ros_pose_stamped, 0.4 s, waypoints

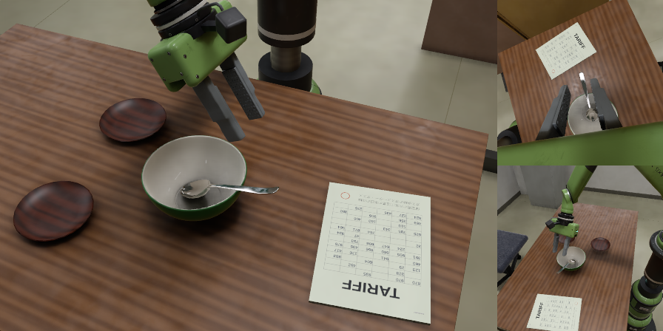R 228 379 869, -31 42 -85, 80 60 1, 36. Camera 396 833 1296, -24 -66 -71, -93 37 -3
pose: {position: {x: 0.2281, y: 0.3794, z: 0.8690}, orientation: {x: -0.428, y: -0.861, z: -0.125, w: 0.245}}
gripper: {position: 0.0357}

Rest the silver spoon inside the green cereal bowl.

pose: {position: {x: 0.2274, y: 0.3796, z: 0.8702}, orientation: {x: -0.428, y: -0.861, z: -0.124, w: 0.246}}
